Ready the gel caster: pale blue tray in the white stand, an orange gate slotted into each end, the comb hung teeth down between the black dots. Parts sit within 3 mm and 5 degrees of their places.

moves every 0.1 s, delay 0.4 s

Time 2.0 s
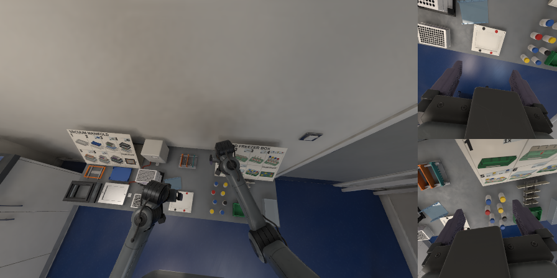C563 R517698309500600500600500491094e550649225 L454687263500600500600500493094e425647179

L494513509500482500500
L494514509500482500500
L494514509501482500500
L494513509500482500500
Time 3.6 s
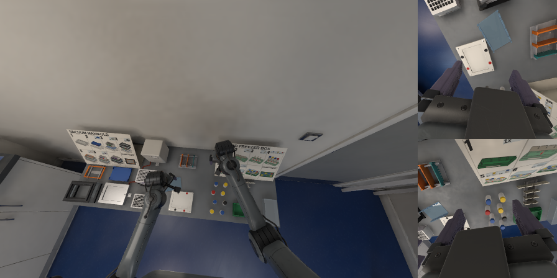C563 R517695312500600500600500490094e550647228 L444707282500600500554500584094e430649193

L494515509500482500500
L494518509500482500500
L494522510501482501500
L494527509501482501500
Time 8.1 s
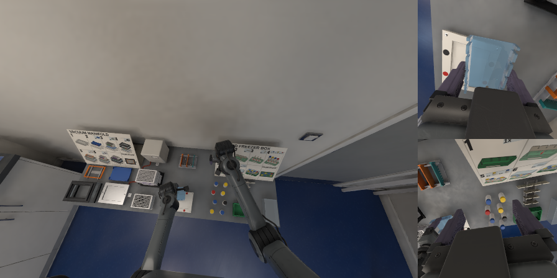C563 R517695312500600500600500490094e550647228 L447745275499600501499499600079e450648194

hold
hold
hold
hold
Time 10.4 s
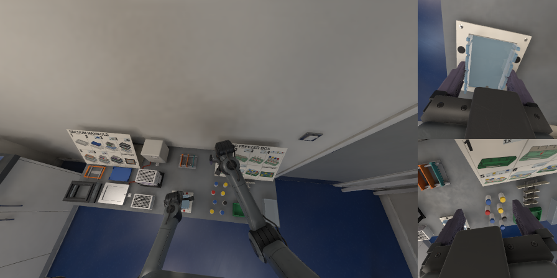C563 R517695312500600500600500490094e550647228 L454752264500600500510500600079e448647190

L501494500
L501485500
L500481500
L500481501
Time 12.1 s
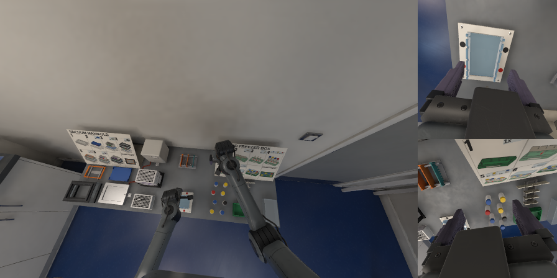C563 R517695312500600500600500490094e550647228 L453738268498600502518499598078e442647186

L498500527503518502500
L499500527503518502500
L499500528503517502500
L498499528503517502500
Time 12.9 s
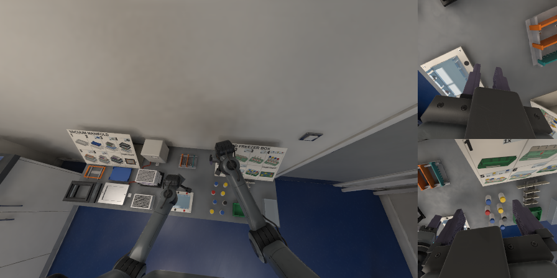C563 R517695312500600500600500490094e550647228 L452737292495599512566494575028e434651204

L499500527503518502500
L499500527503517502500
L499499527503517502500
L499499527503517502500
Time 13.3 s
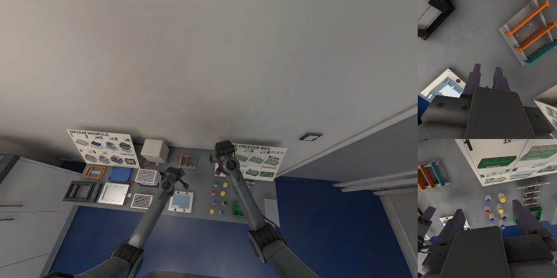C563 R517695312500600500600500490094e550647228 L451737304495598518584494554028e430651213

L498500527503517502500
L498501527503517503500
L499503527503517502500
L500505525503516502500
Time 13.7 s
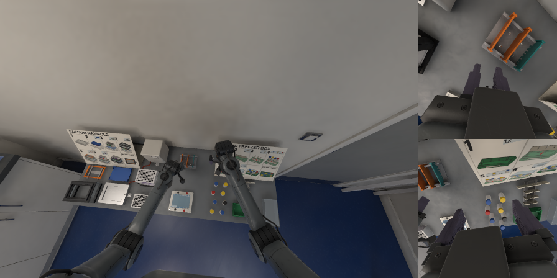C563 R517695312500600500600500490094e550647228 L451737315497597522594495533028e428650223

L499507518502512502500
L499509511501508501500
L500507505
hold
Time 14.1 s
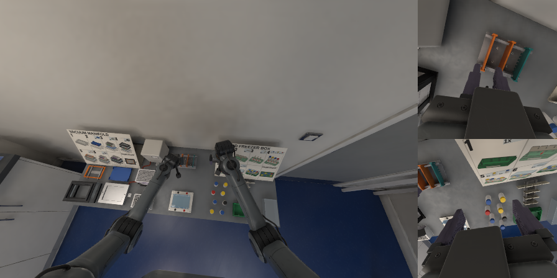C563 R517695312500600500600500490094e550647228 L450738329501596528600498503028e426648235

hold
hold
L499510501
L498520501
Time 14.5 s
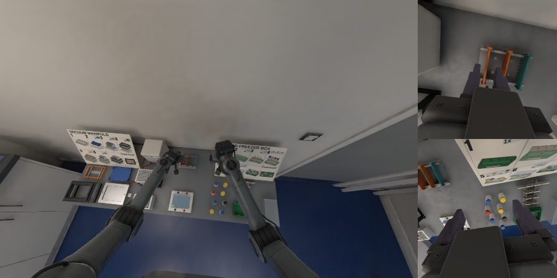C563 R517695312500600500600500490094e550647228 L450741335503596529599500490028e426646242

L500521500
L500518500
L500510500
L500502500
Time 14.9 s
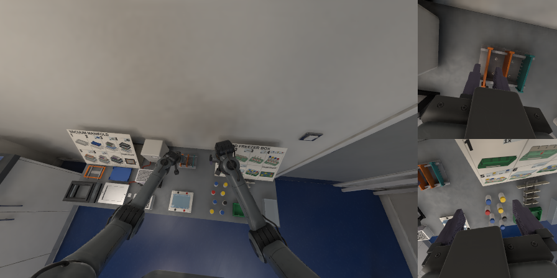C563 R517695312500600500600500490094e550647228 L449744335503596529600500490028e427646243

hold
hold
L499500500500500500472
hold
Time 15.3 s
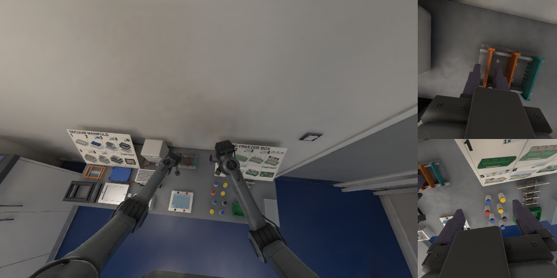C563 R517695312500600500600500490094e550647228 L450750335503596529600500490028e430644249

hold
hold
hold
hold
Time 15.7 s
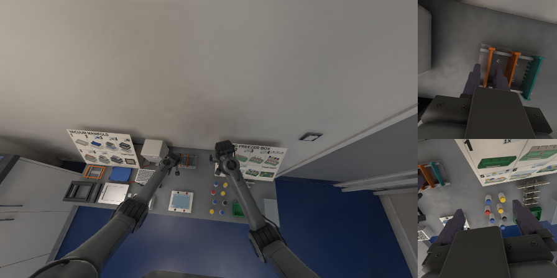C563 R517695312500600500600500490094e550647228 L449750335503596529600500490028e430644248

hold
L500496500
L500491500
L500485500
L500481499
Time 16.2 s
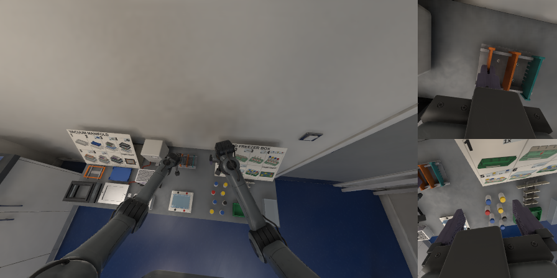C563 R517695312500600500600500490094e550647228 L449750335503596529600500490003e430644248

L499478491
L498476481501500500500
L496482468502500500500
L495490457
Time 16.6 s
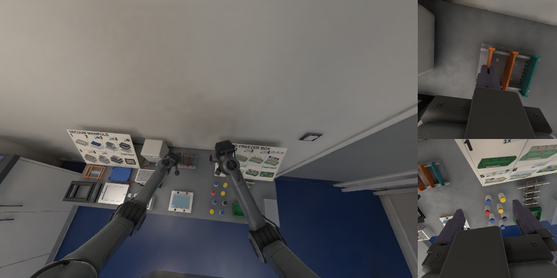C563 R517695312500600500600500490094e550647228 L449747335503596529600500490003e428645245

L495496451502500499500
L495499450e477498453
L495501450502500500500
L494501450502500500500
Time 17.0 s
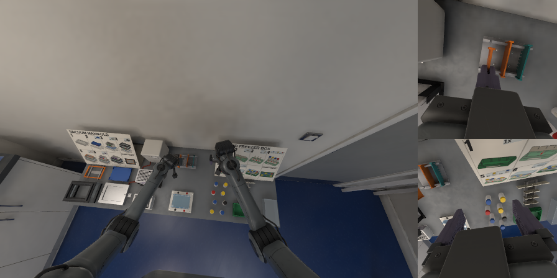C563 R517695312500600500600500490094e550647228 L448737327503595531600500490003e421648231

L495500449
L494500450502500500500
L494500451
L495501451502500500500
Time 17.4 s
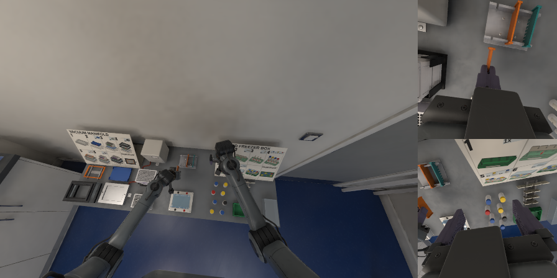C563 R517695312500600500600500490094e550647228 L446736308503594533600500490003e412648210

L495503456
L495507461502500500500
L497510474
L499512485
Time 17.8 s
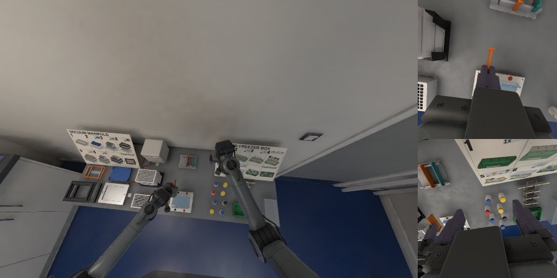C563 R517695312500600500600500490094e550647228 L444736285503593535600500490003e403642193

L500507495
hold
hold
hold
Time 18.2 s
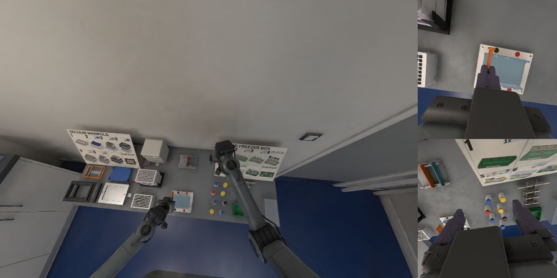C563 R517695312500600500600500490094e550647228 L441738265503592538600500490003e399636183

L500502500
L499503500
L500504500
L500505500
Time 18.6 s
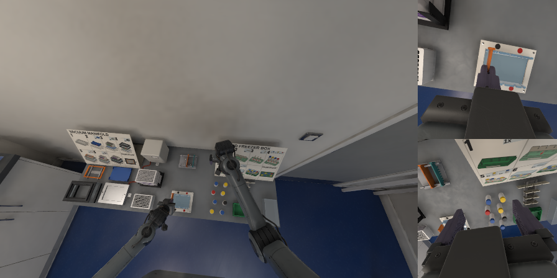C563 R517695312500600500600500490094e550647228 L441740264503592538600500490003e399636182

L500504501
L500503503
L500503503498500500500
L500504502497500500500
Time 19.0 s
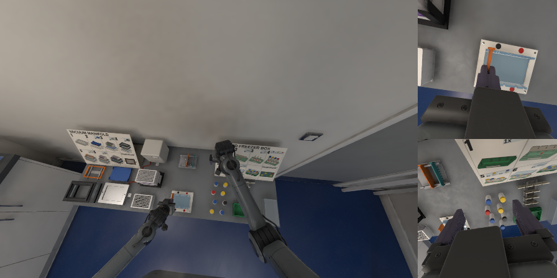C563 R517695312500600500600500490094e550647228 L441741264503592538600500490003e400636183

L500506501495500500500
L500509500494500500500
L500509500496500501500
L500508500498500500500
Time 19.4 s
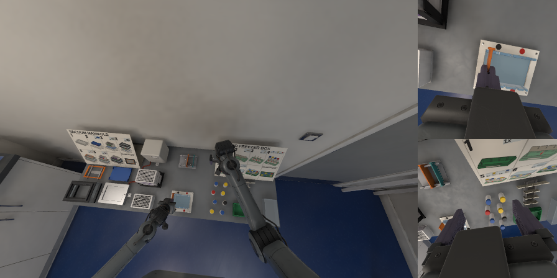C563 R517695312500600500600500490094e550647228 L441743265503593536600500490003e401637184

L500506499499500500500
L500504500
L500502500
hold
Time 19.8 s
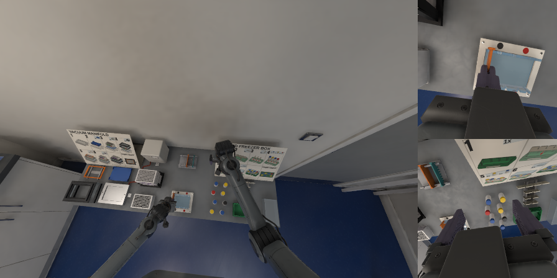C563 R517695312500600500600500490094e550647228 L441747265503595530600500490003e402639186

hold
L500501500500500500525
hold
hold
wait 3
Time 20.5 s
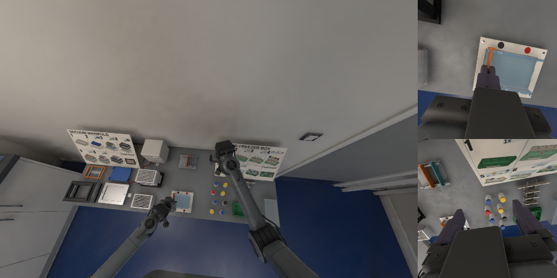C563 R517695312500600500600500490094e550647228 L441748265503596529600500490003e403640187

L500500500
hold
hold
L500490500
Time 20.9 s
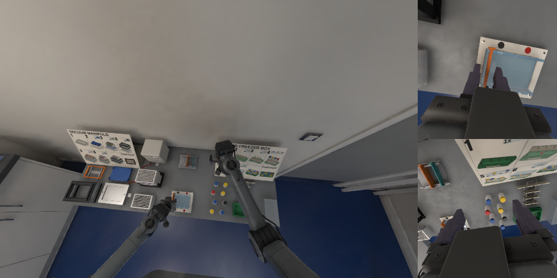C563 R517695312500600500600500490094e550647228 L441748265503596529600500490028e403640187

L500479502
L502473509
L506473519
L509482533
L512494543
L514500548
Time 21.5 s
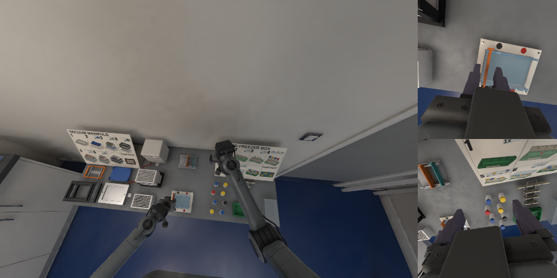C563 R517695312500600500600500490094e550647228 L441742266503596529600500490028e402639186

L514501548
L514501548
L514500548
L514500547
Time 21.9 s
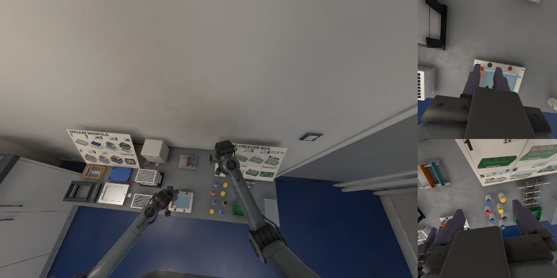C563 R517695312500600500600500490094e550647228 L446736281503596529600500490028e405642192

L514500547
L514500547
L513501547
L512503543
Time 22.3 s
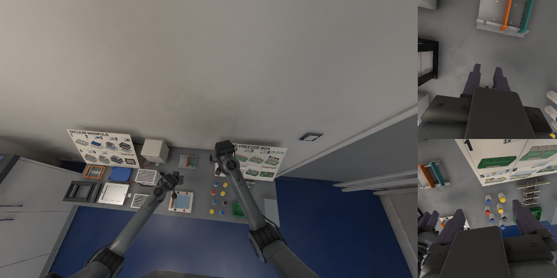C563 R517695312500600500600500490094e550647228 L452737303503596529600500490028e414648209

L511505537
L508508525
L504510514
L501507505
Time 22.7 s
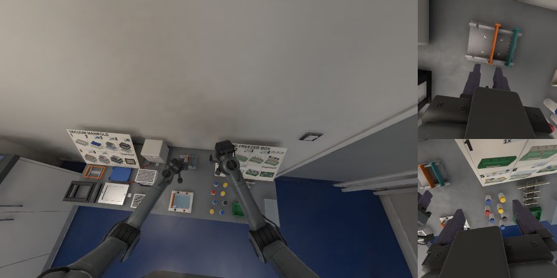C563 R517695312500600500600500490094e550647228 L458737324503596529600500490028e424649228

hold
hold
hold
L499510501
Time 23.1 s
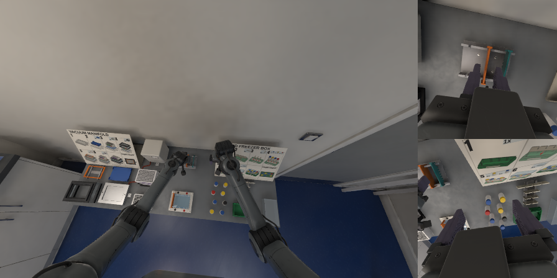C563 R517695312500600500600500490094e550647228 L461741333503596529600500490028e431647242

L498520502
L499522501
L500518500
L501510499
hold
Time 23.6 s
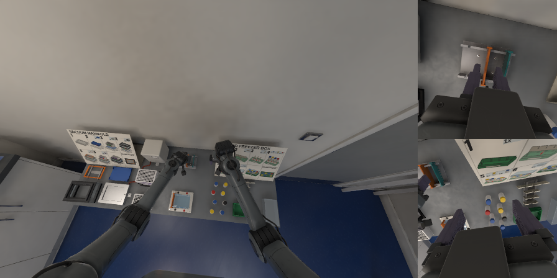C563 R517695312500600500600500490094e550647228 L461743333503596529600500490028e432646243

L499500500
hold
L500500500500500500472
hold
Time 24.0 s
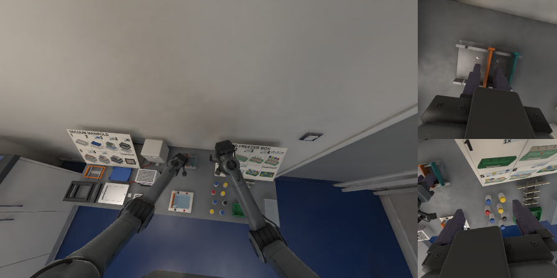C563 R517695312500600500600500490094e550647228 L461750334503596529600500490028e436644249

hold
hold
hold
hold
L500499500
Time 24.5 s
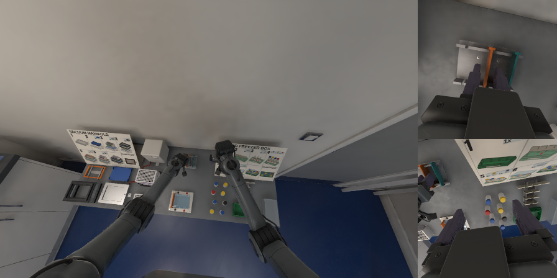C563 R517695312500600500600500490094e550647228 L461750334503596529600500490024e436644249

L500496500
L499491500
L499486500
L500482498
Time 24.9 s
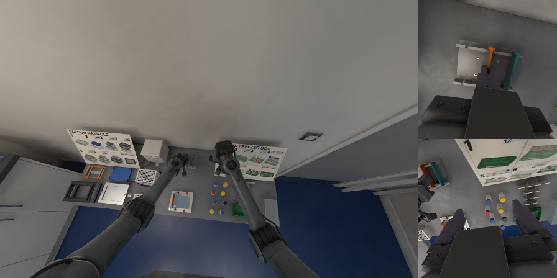C563 R517695312500600500600500490094e550647228 L461750334503596529600500490003e436644249

L501477491501500500500e484506478
L501476480
L502483466501500500500
L504491456
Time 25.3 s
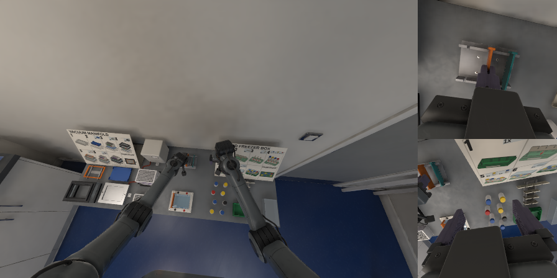C563 R517695312500600500600500490094e550647228 L461747334503596529600500490003e434645246

L505497450502500500500
L504499449
L504500449502500499500
L504500449502500499500
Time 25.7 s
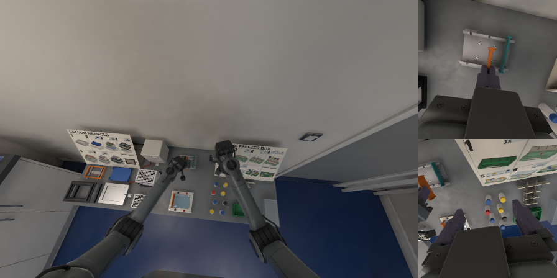C563 R517695312500600500600500490094e550647228 L461737323503595531600500490003e426649232

L504501449502500500500
L504500449502500500500
L504500450502500500500
L503501451502500500500e482490478
